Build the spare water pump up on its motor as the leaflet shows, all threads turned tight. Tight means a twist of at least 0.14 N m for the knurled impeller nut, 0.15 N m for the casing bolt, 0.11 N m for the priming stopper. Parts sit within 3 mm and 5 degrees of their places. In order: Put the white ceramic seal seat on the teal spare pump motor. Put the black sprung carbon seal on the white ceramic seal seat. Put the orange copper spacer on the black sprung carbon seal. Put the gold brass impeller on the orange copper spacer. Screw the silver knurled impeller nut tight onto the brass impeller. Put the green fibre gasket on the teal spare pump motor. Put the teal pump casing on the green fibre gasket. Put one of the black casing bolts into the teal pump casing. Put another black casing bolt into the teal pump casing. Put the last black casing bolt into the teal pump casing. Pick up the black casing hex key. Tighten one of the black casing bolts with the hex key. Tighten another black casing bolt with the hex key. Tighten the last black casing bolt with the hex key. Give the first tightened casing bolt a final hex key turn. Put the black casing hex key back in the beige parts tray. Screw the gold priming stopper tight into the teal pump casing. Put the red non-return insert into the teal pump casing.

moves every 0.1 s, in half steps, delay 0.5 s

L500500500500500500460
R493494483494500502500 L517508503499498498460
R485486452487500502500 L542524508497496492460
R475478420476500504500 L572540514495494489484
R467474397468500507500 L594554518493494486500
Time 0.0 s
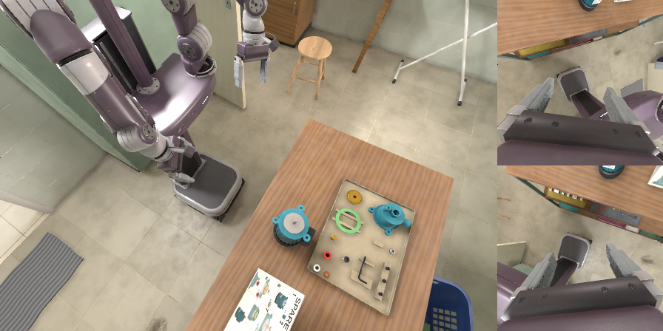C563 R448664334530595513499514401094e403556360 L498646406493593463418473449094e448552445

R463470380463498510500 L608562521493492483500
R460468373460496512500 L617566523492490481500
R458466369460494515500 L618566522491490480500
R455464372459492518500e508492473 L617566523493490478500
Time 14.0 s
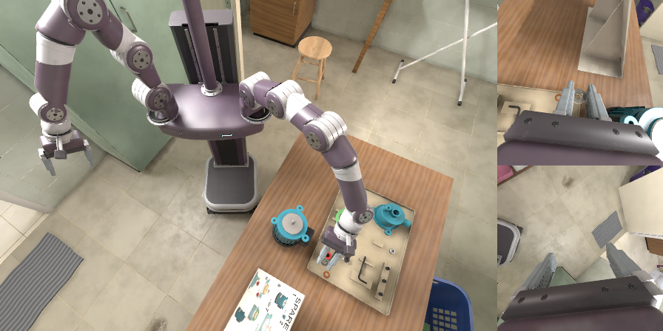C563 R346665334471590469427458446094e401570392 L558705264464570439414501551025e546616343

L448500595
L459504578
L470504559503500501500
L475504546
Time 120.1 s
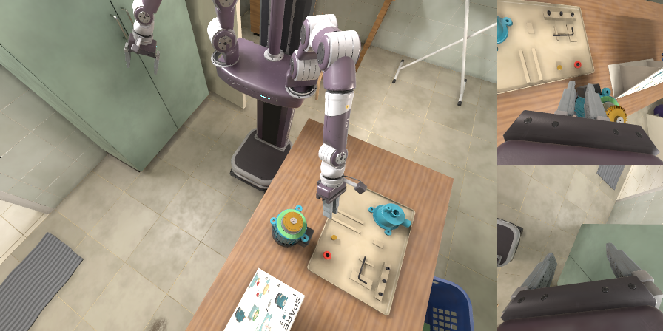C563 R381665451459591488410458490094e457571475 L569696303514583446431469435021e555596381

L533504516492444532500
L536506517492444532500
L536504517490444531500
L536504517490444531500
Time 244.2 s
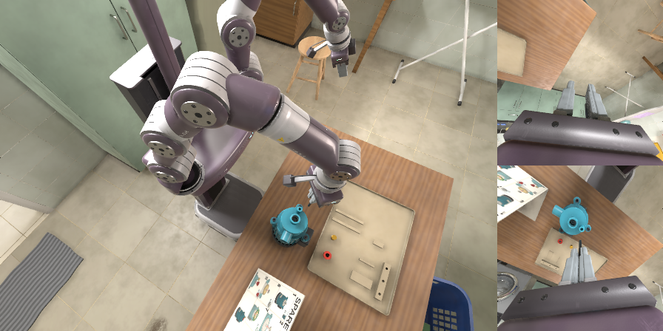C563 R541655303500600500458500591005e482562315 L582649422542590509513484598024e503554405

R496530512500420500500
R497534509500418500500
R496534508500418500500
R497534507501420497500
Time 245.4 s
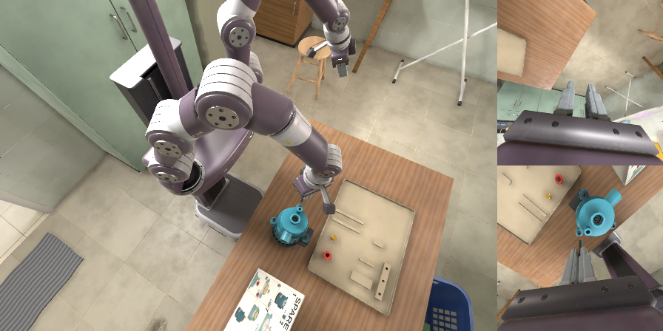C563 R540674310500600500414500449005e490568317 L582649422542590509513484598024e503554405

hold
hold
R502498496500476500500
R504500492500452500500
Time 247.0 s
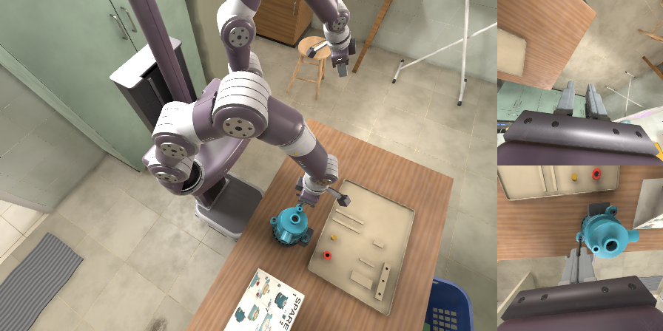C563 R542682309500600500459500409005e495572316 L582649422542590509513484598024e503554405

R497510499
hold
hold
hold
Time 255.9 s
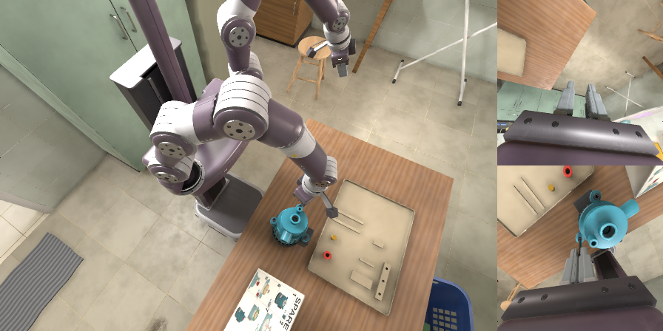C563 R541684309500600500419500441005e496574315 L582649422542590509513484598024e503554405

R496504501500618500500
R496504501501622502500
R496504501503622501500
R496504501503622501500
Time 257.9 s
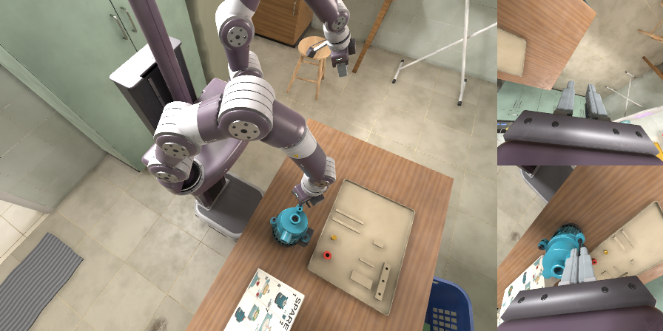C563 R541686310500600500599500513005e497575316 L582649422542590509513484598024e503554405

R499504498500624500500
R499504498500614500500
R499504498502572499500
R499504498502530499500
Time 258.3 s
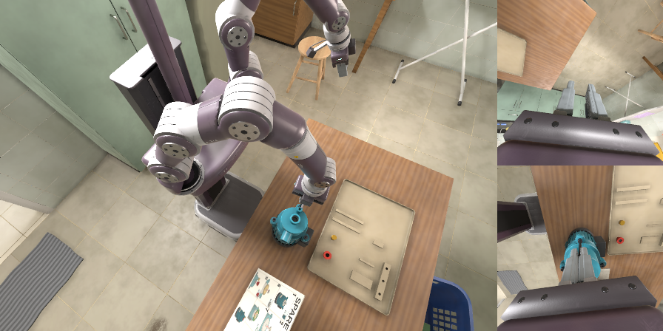C563 R542686309500600500580500441005e497575315 L582649422542590509513484598024e503554405

hold
hold
R498494501499494498500
R498486501499480498500
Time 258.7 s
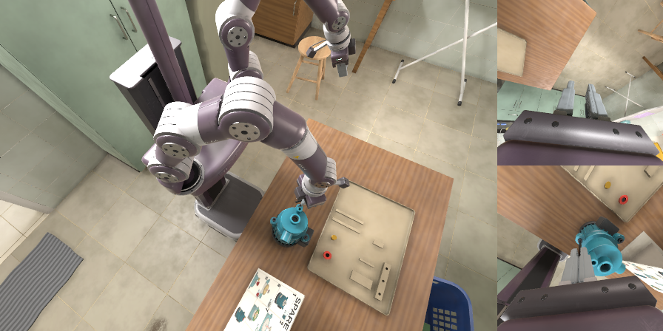C563 R542686309500600500511500401005e497575315 L582649422542590509513484598024e503554405

R498482501500442500500
R498484501500404500500
R496490501500384500500
R496494501500380500500
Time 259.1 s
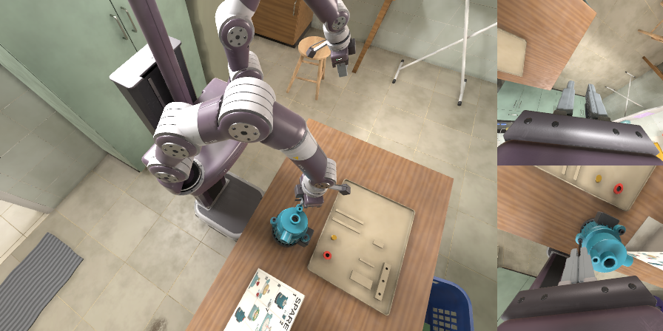C563 R542686309500600500507500400005e497575315 L582649422542590509513484598024e503554405

R496498501500380500500
R497498499500380500500
R497500499500380500500
R496498501500380500500
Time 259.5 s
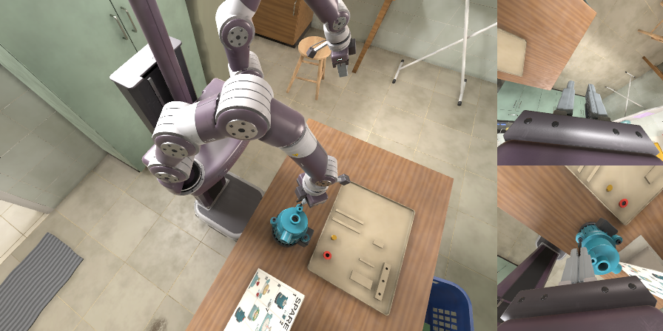C563 R542683309500600500553500415005e496573316 L582649422542590509513484598024e503554405

R496498501500378500500
R494498499500380500500
R496500498500380500500
R496498498500380500500
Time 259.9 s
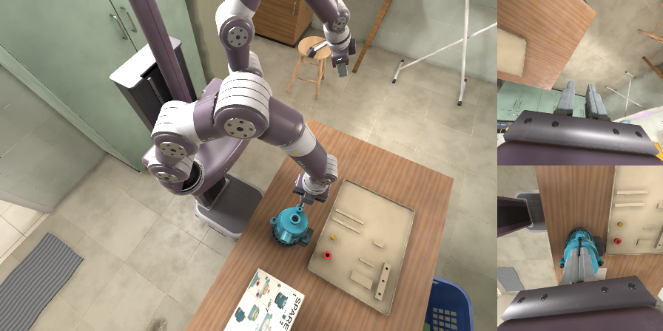C563 R542683310500600500600500496005e495573316 L582649422542590509513484598024e503554405

R496498498500380500500
R496498498499378498500
R496498498499380498500
R499498498500380500500
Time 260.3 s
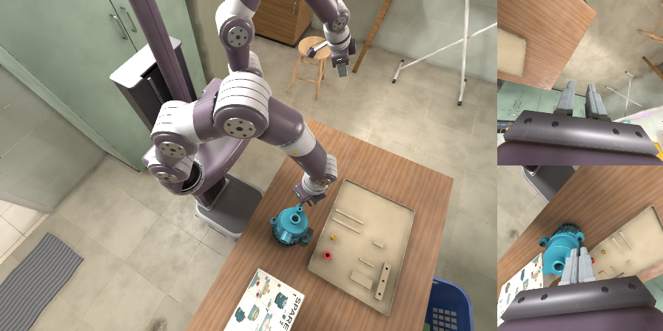C563 R541683310500600500575500566005e495573316 L582649422542590509513484598024e503554405

R499498498500380500500
R499498498499380498500
R499498498499378498500
R499498498499378498500
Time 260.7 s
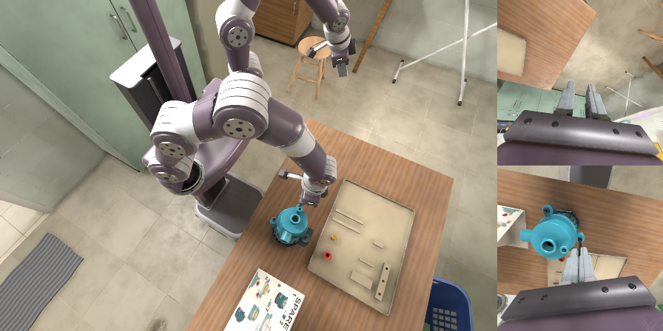C563 R541683309500600500497500600005e495573316 L582649422542590509513484598024e503554405

R499498498499380498500
R497498499499380498500
R497498499500380500500
R500498500500388500500
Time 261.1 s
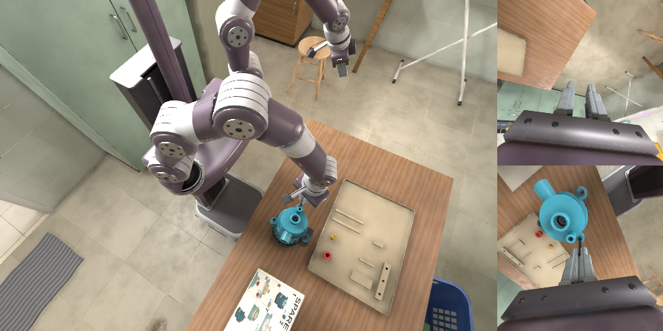C563 R541683309500600500415500553005e495573316 L582649422542590509513484598024e503554405

R500500500499428498500
R497500499499472498500
hold
R497498499500500500500
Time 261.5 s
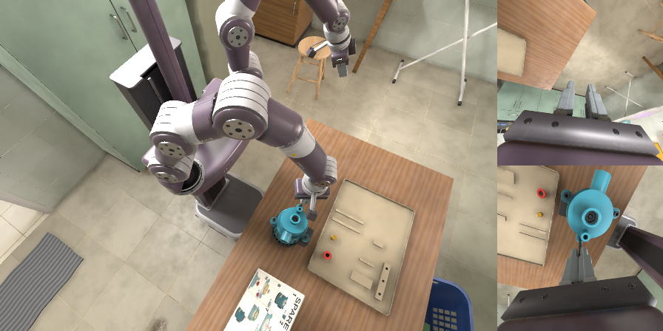C563 R541683309500600500402500480005e495573315 L582649422542590509513484598024e503554405

hold
R497502499
R496506501
R496508501
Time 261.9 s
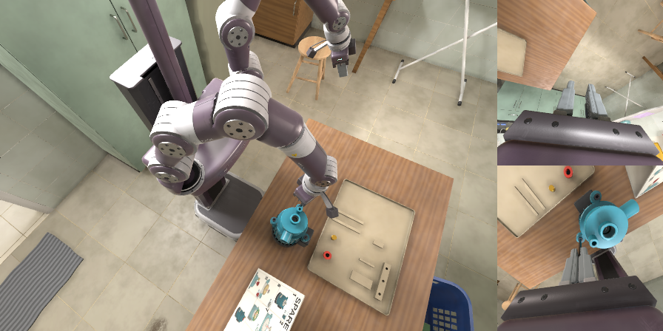C563 R542683309500600500419500441005e495573316 L582649422542590509513484598024e503554405

R497508499
R497510499
R497510499500508500500
R497506499500548500500
R496502498500592500500
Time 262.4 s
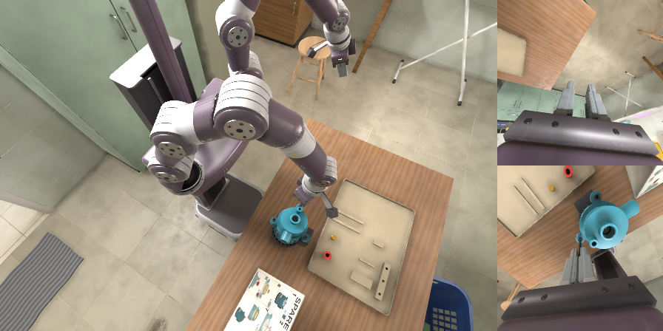C563 R541684309500600500419500441005e496574315 L582649422542590509513484598024e503554405

R494502499502616499500
R496502501503622501500
R496502501501624502500
R496502501501622502500
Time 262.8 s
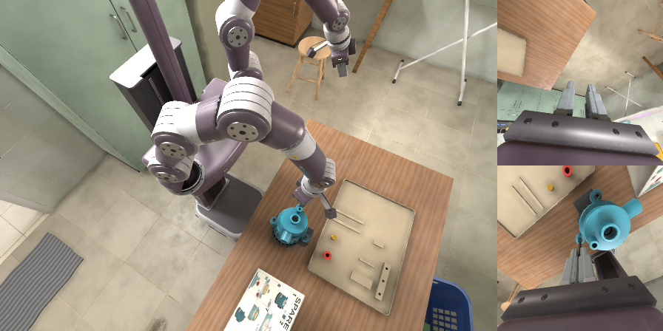C563 R541686309500600500416500446005e497575315 L582649422542590509513484598024e503554405

R497502502503624501500
R497502502503622501500
R498502501503622501500
R498502501502622499500
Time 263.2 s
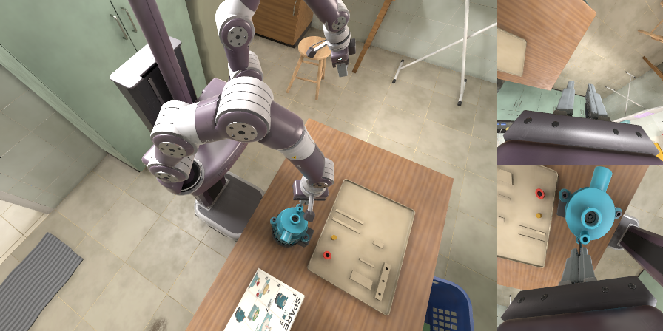C563 R541686309501600500403501524005e496575315 L582649422542590509513484598024e503554405

R498502501502624499500
R498502501502622499500
R500502500503622501500
R500502500503624501500
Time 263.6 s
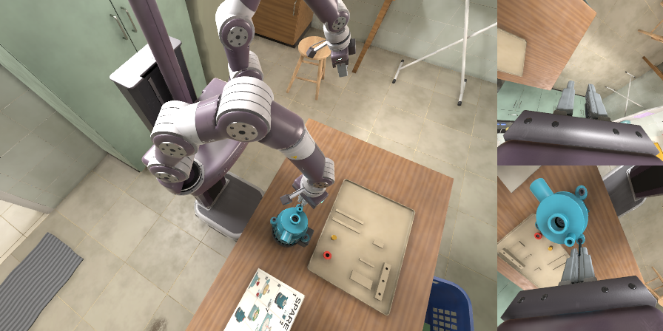C563 R541686309500600500457501590005e496575316 L582649422542590509513484598024e503554405

R500502500502624499500
R500502500500622500500
R500502500500624500500
R499502498502624499500
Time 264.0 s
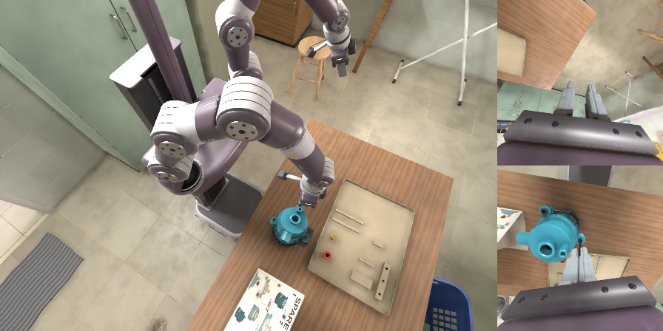C563 R541686309500600500552500585005e496575316 L582649422542590509513484598024e503554405

R499502498501622497500
R499502498500624500500
R499502498500624500500
R499502498500624500500
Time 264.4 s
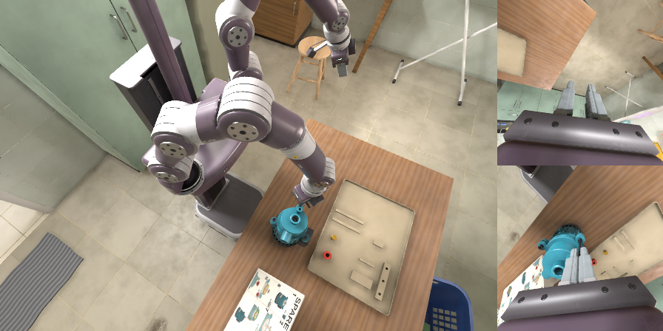C563 R541686310499600500599501513005e497575316 L582649422542590509513484598024e503554405

R498502497500622500500
R498502497500616500500
R496502498500574500500
R497502499500530500500
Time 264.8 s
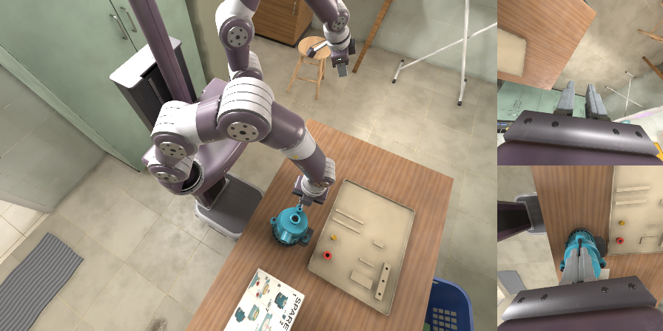C563 R541686309500600500580500441005e497575316 L582649422542590509513484598024e503554405

hold
hold
hold
hold
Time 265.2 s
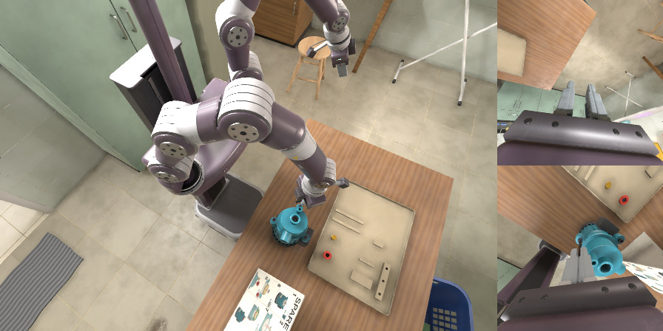C563 R542686309500600500508500400005e497575315 L582649422542590509513484598024e503554405

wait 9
R497492499500494500500
R497484499500480500500
R497480499500442500500
R497484499499404498500
R497490502499384498500
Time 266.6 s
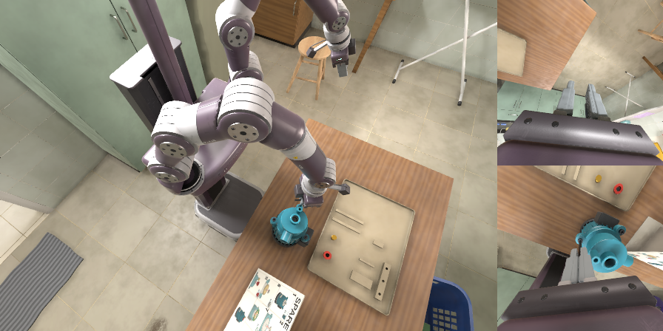C563 R542686309500600500505500400005e497575315 L582649422542590509513484598024e503554405

R497496502500382500500
R497498499500380500500
R497498499500380500500
R496498501500380500500
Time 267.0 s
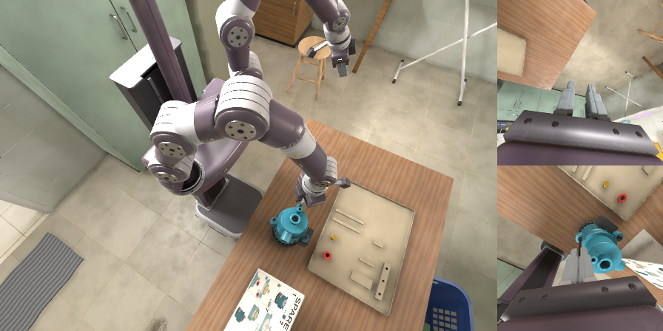C563 R542683309501600500553499415005e495574316 L582649422542590509513484598024e503554405

R496498501500380500500
R494498499500380500500
R496498498500380500500
R496500498500380500500
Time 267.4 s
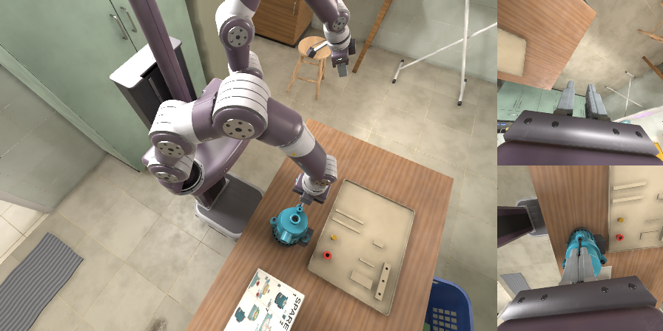C563 R541683309500600500597500475005e495573316 L582649422542590509513484598024e503554405

R497500499499380498500e504494499 Le500502500
R497498499499378498500
R496498498497380499500
R496498498498378501500
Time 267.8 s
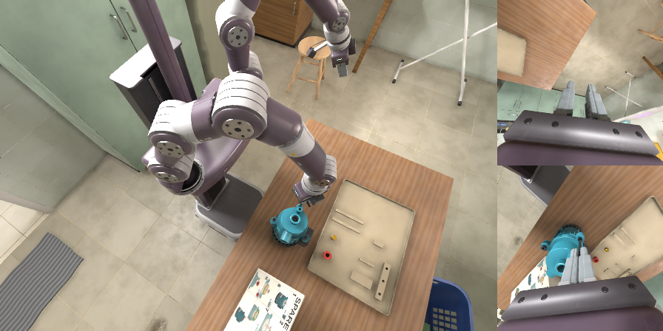C563 R541683309500600500582500558005e495573316 L582649422542590509513484598024e503554405

R496498498500380500500
R497498499500378500500
R499500498499380498500
R499498498499378498500
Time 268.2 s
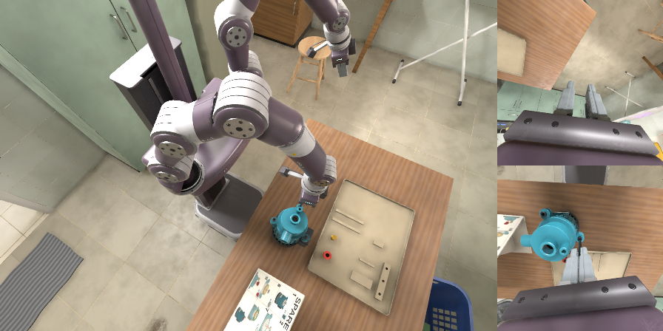C563 R541683309500600500498500600005e495573316 L582649422542590509513484598024e503554405

R499498498499382498500
R499498498499380498500
R499498498500378500500
R499498498500378500500
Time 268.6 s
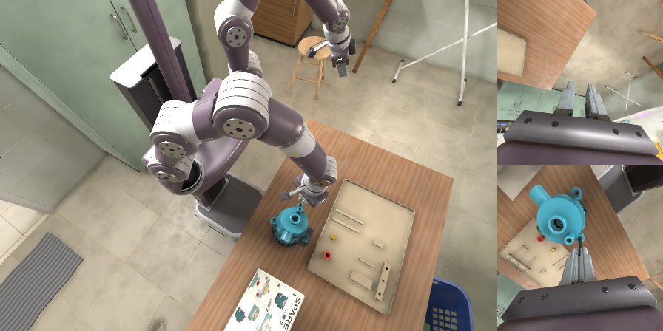C563 R541683309500600500422500562005e495573316 L582649422542590509513484598024e503554405

R500498500499388498500
R498498501499428498500
hold
R497498499500496500500
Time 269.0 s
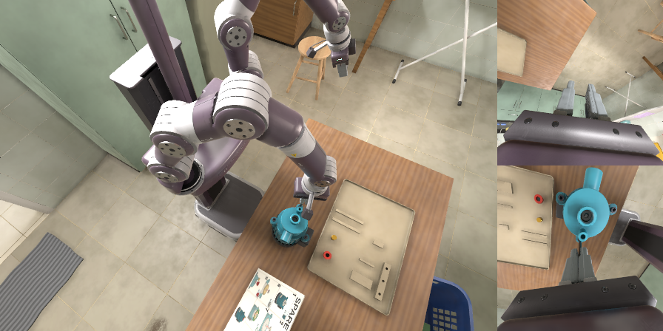C563 R541683309500600500402500480005e495573315 L582649422542590509513484598024e503554405

hold
hold
hold
hold
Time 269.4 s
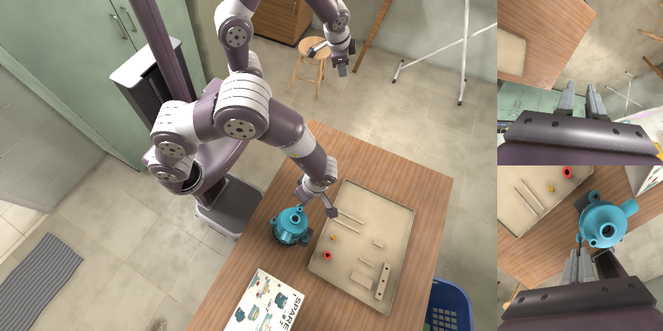C563 R541683309500600500419500441005e495573316 L582649422542590509513484598024e503554405

R496504501
R496510501
R498510501500498500500
R498510501
R497510499
R497508499502508499500
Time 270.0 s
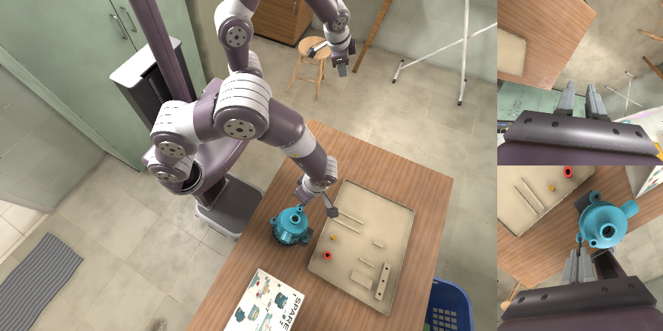C563 R541684309500600500419500441005e495573315 L582649422542590509513484598024e503554405

R497504499502550499500
R496502501500594500500
R496502501500616500500
R496502501503622501500
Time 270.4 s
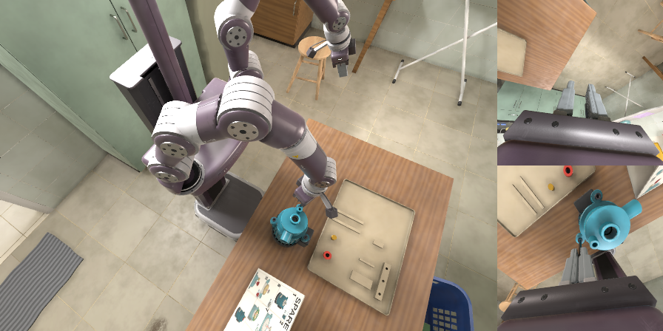C563 R541686309500600500420500440005e497575315 L582649422542590509513484598024e503554405

R496502501503622501500
R496502501503624501500
R497502502501622502500
R497502502503624501500
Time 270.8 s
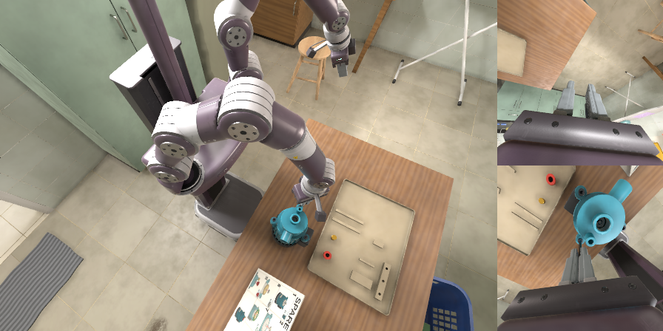C563 R541686309501600499400501502005e497575315 L582649422542590509513484598024e503554405

R497502502502622499500
R498502501502622499500
R498502501503624501500
R498502501503624501500
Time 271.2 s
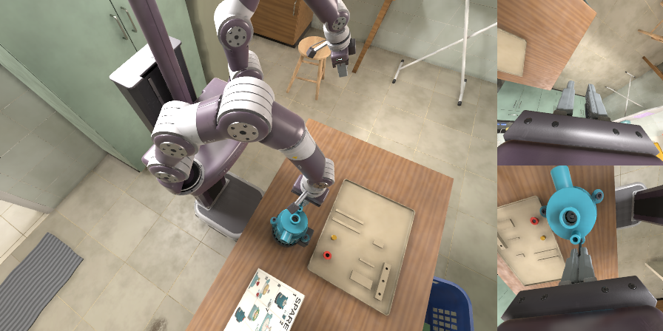C563 R541686309500600499431501572005e497575315 L582649422542590509513484598024e503554405

R498502501502622499500
R498502501502622499500
R500502500502624499500
R500502500502622499500
